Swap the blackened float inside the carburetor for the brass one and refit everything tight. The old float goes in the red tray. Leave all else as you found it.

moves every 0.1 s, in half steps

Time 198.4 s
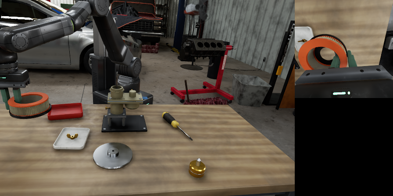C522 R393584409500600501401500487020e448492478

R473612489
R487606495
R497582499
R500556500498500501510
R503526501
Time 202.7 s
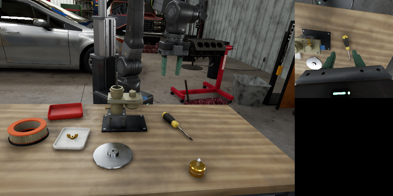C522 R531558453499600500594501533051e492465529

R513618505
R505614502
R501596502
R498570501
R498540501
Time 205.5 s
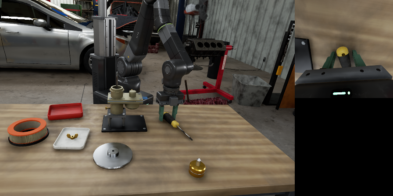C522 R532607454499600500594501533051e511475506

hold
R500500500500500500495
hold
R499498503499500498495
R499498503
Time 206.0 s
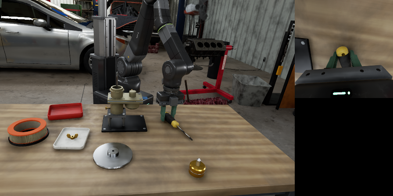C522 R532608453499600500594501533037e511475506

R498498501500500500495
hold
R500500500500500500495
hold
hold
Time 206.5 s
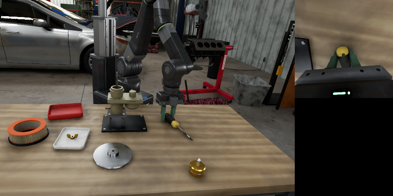C522 R532607453500600500594500533034e511475506

R501476506504502500500
R505456511508508503500
R516450530515526504500
R528454551520548504500
R537458555521562501500
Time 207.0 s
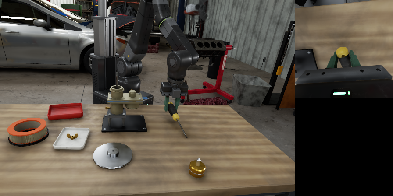C522 R536597461499599512600500508034e509472511

R538460553522568499500
R536464538522572496500
R530464526523572493500
R519464513524572489500
R508464503522572485500
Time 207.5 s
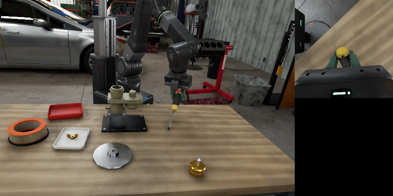C522 R544588468518595527583500445034e504470515

R495462494520570482505
R479460488521568479500
R460458486521566475500
R442458485519564469500
R421454491516560464500
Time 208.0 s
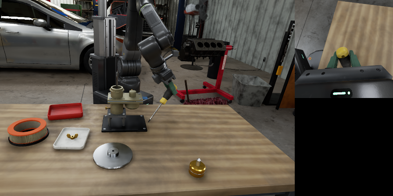C522 R534577465556580521535500406034e491466520

R402452498513552461500
R392454509510540455500
R386462521511528453500
R380466526513516452505
R380468526512504450500
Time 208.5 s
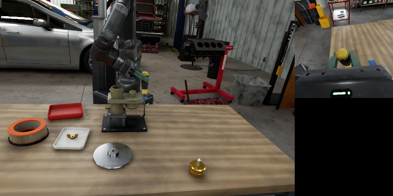C522 R504565468589545506507499400034e477465523

R385470519507498439505
R392476509507498435500
R412488502505498445500
R440500500503498459500
R472516502501498478500
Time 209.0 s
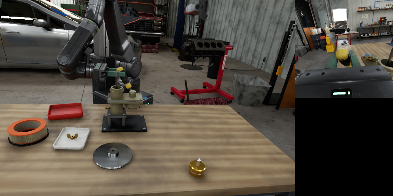C522 R481561469600500507507500400034e454476500

R492526502500498496500
R498522501499498512500
R496512500499500525500
R492508502497500537500
R489510501495500546500
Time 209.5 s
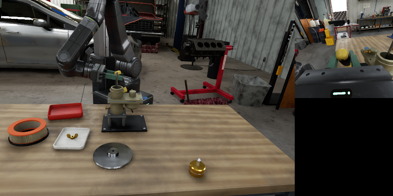C522 R479566469598520507507500400034e454475501

R487512500496500553500
R485512501497500555500
R485514501497500555500
R484514499497500555500
R487512500497500555500
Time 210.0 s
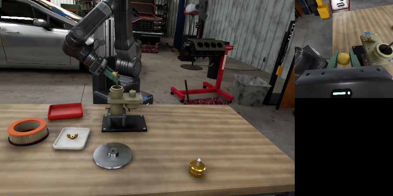C522 R475569469580560506507500400033e468467519

R492510502494498554505
R495508503494498554500
R496506500496500553500
R496506502496500553500
R497504499496500548505
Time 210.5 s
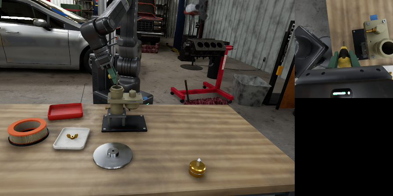C522 R473571469542591504508501400032e479463536

R498502501496500537500
R498502501497500526505
R500502500498500514500
hold
hold
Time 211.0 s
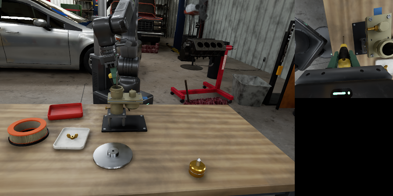C522 R473571469523597502508500400031e480463542

hold
R498484501499500512500
R499470503498500523500
R502468504497500535500
R504476503496500544500
R504486500497500546500
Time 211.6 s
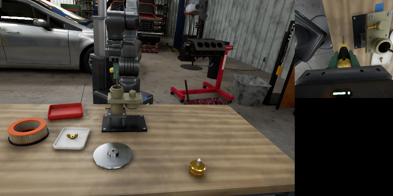C522 R472566469498600500508501400031e480463550

R504494500497500546500
R504504500495500545500
R504510500494500543500
R503518501497500535500
R503522501499500522500
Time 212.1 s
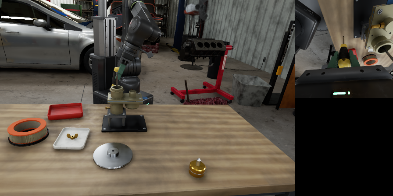C522 R473566469462592497508500400031e480463545

R504516500501500502500
R505508502502500486500
R505502502502500471500
R508502503502500462500
R509502500504500456500
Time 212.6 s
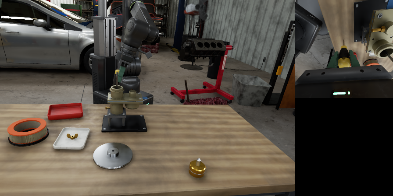C522 R475569469473596498508500400032e479463547

R507502501504500456500
R507502501504500456500
R507500501503500454500
R510500502505500454500
R509500500505500454500
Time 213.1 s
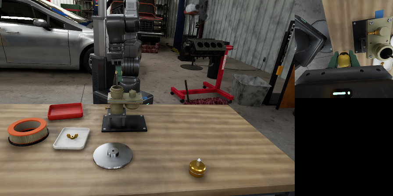C522 R476569469513599501508500400032e480463547

R509498500504500456500
R509498500504500456500
R510498502505500458500
R510498502504500461500
R507500501503500470500
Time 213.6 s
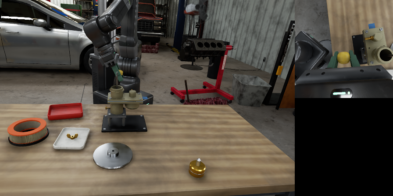C522 R478568469546589504508500400032e479463538

R504502500503500479500
R504502503501500488500
hold
hold
R503504501
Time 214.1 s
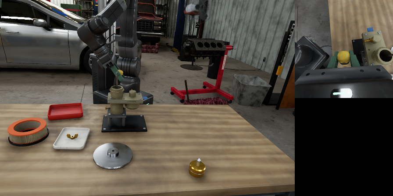C522 R479568469557582504508500400031e478464535

R498502501501500497507
R479496499502500486500
R461492496503500474500
R454492495503500470500
R456496496502500472500
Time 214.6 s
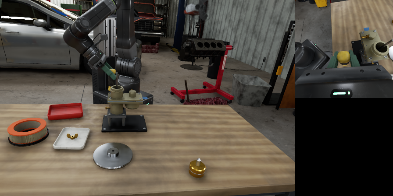C522 R471566469571570505507500400031e473465526

R471508500501500479500
R487518502
R494522501501498506500
R491520500500498520500
R485518501498500534500
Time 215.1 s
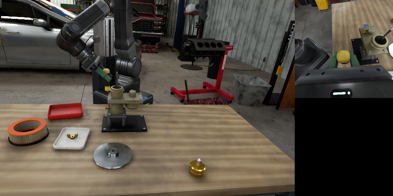C522 R465568468570571505508500400032e468466520

R478516499498500543500
R473514499497500546500
R473514499495500546500
R478510501496500548500
R485508501497500546500
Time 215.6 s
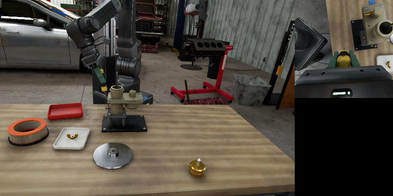C522 R459571468537593503508500400032e476464531

R491506500498500538500
R496504500498500529500
R498502501499500516500
hold
hold
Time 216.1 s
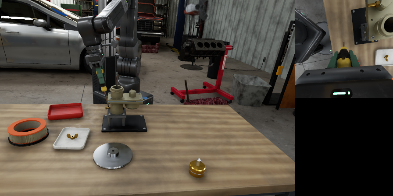C522 R458572468521598502508500400032e479463537

R499482503503520501490
R500464504505542502500
R504448509508572503500
R508444507512598501500
R512442503512610503500
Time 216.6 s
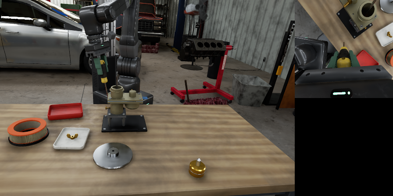C522 R458562469520598497458506409031e481463546

R514442498514612507500
R521444492515610508500
R524448484514608511500
R526450476515608513500
R526450470515610513500
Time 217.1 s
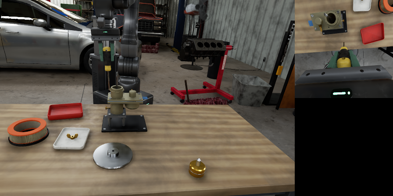C522 R463548466506600496401505489031e481464554

R520452468511612510500
R512452470506616504500
R507452472500618500500
R507454472500618500500
R508456470500618500500
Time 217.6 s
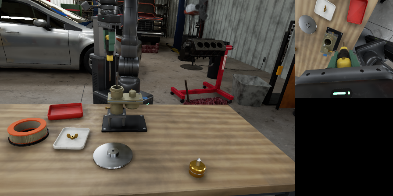C522 R466535458500600500443500582031e480463548

R508458465500618500500
R509458463498618501500
R510458460498620501500
R511472462500620500500
R508492470500618500500
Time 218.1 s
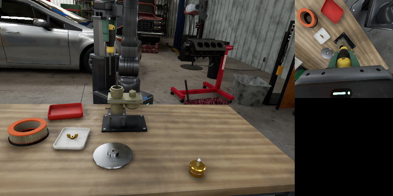C522 R469524447500600500547500588031e481463539

R507518481498610501500
R505544496498600501500
R503556501500570500500
R501554502500532500500
R501536502
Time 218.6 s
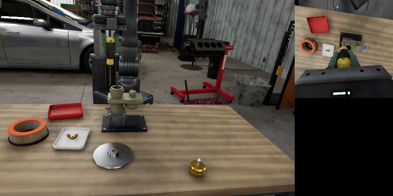C522 R469536445500600500594500533031e481464535

R502514504
R501502502
hold
hold
R502500504
R504502503
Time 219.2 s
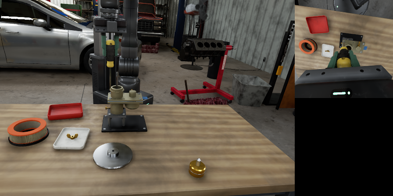C522 R470538445500600500594500534031e481464535

R504506503497500499500
R504512503
R502512504500470500500
R500506500500422500500
R497506499500390500500
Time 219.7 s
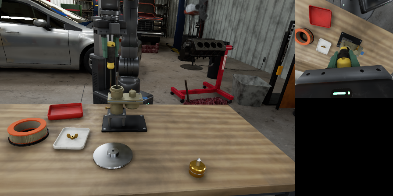C522 R470539445500600499576500565031e481463536

R499506498500382500500
R499506498500380500500
R499506498500380500500
R500506500500380500500
R502506499500380500500
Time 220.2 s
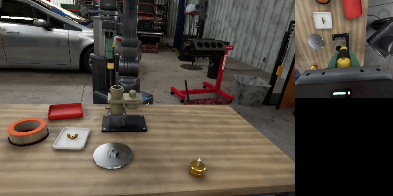C522 R469539445500600499476501597031e481464535

R502504499500382500500
R502504499502382499500
R502504499502380499500
R502504499503380501500
R503504501501382502500
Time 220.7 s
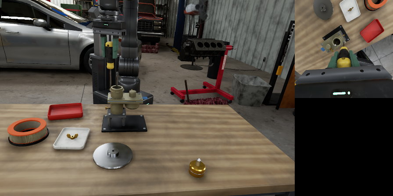C522 R470539444501600500403501523031e481464534

R503504501501382502500
R503504501501380502500
R503504501503380501500
R501504502501382502500
R502504504501382502500
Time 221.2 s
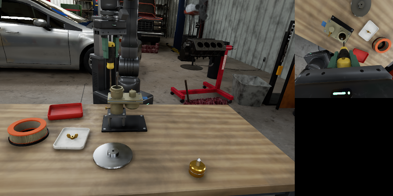C522 R470539444501600500435501424031e481464534

R502504504501380502500
R502504504501380502500
R500504504501382502500
R500504504500382500500
R500504504498380501500
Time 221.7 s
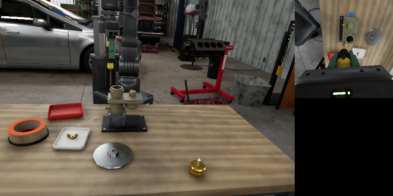C522 R470539445500600500539500408031e481464535

R499504503499380503500
R499504503499382503500
R498504501500382500500
R498498501500412500500
R500492500500458500500
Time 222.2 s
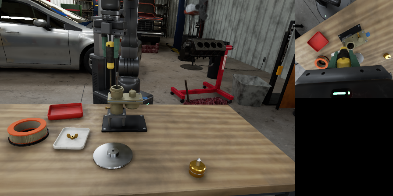C522 R470539445500600500597500477031e481464535

R501490502498518501500
R503492501498574501500
R503496501500606500500
R502498499500614500500
R502500499500616500500
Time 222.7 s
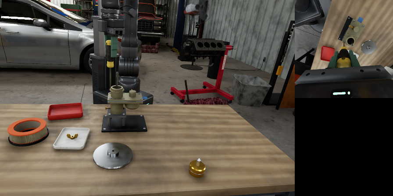C522 R470538445500600500553500415031e481464536

R502498499500616500500
R500498500500614500500
R499498498501614502500
R499500498500616500500
R500500500500616500500
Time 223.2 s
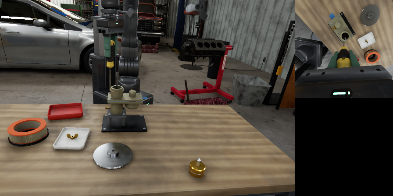C522 R470538444500600500451500413031e481464534

R498498501500614500500
R498498501500614500500
R498500501500616500500
R499500503500616500500
R499498503500614500500
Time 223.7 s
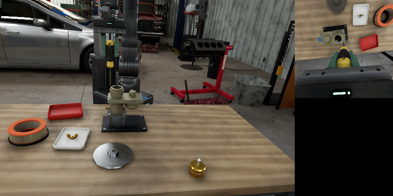C522 R470538444500600501400500490031e481464534

R499498503500614500500
R499498503500616500500
R499500503500616500500
R500500504500614500500
R500498504498614501500
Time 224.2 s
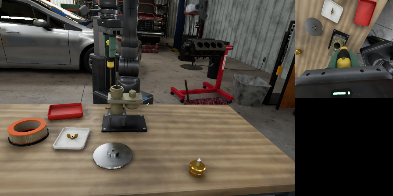C522 R469538444501600500452500588031e481464535

R502498504498616501500
R502498504500616500500
R502504504500586500500
R502510504500540500500
R501510502
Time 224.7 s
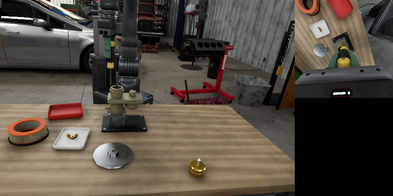C522 R469539445500600499522501598031e481464535

hold
hold
R501504502500492500500
R501504502500452500500
R500504500500408500500
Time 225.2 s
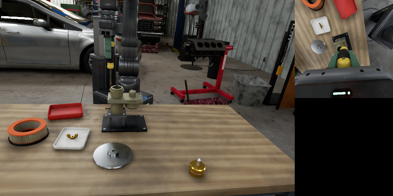C522 R469539445500600499499501600031e481463536

R502504499500388500500
R502504499502384499500
R502504499503382501500
R502504499502382499500
R503504501500382500500
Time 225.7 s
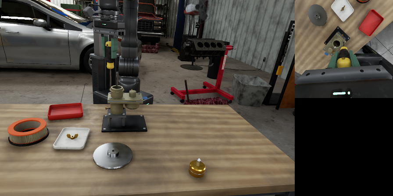C522 R469539444501600500418501557031e481464535

R503504501501382502500
R503504501501382502500
R503504501503382501500
R503504501501382502500
R503504501501384502500
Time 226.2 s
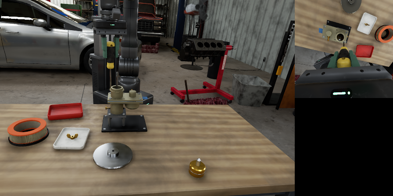C522 R470539444501600500416501445031e481464534

R501504502501384502500
R502504504501382502500
R502504504501382502500
R502504504499382503500
R500504504501382502500
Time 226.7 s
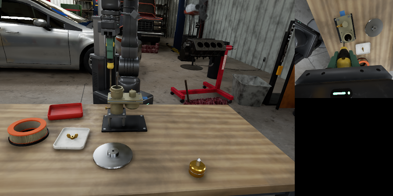C522 R471539444500600500508500400031e481464535

R499504503501382502500
R499504503500382500500
R499504503498382501500
R499504503498384501500
R499502503498392501500
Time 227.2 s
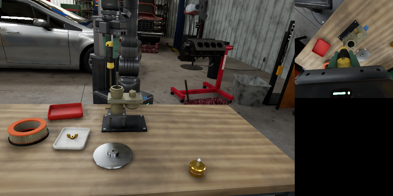C522 R470539445500600500591500458031e481464535

R501496502498430501500
R500490500498480501500
R502490499500540500500
R503494501500588500500
R502498499500610500500
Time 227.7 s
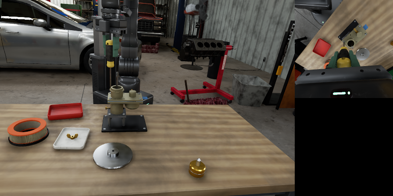C522 R470538445500600500585500447031e481464536

R502498499500616500500
R502500499500616500500
R502500499501614502500
R500498500500614500500
R499498498500616500500
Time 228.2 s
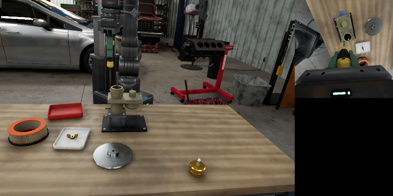C522 R470537444500600500484500401031e481464535

R499498498500616500500
R500500500500616500500
R498500501500614500500
R498498501500614500500
R498498501500616500500
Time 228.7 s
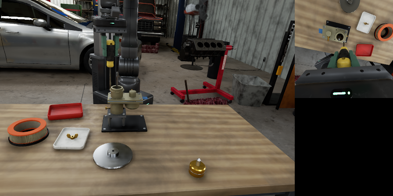C522 R470537444500600501410500457031e481464534

R499500503500616500500
R499500503500614500500
R499498503500614500500
R500498504500616500500
R500498504500616500500
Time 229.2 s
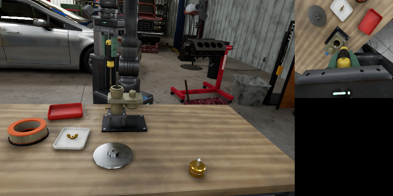C522 R469538444501600500426500567031e481464534

R500498504500616500500
R500498504500616500500
R500500504498614501500
R502500504498606501500
R502506504500568500500
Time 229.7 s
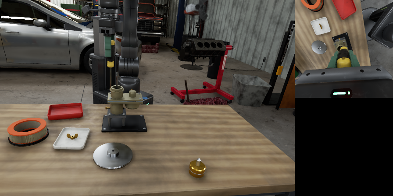C522 R469538445500600499517501599031e481464536

R501512502500526500500
hold
hold
R501504502500452500500
R500504500500404500500
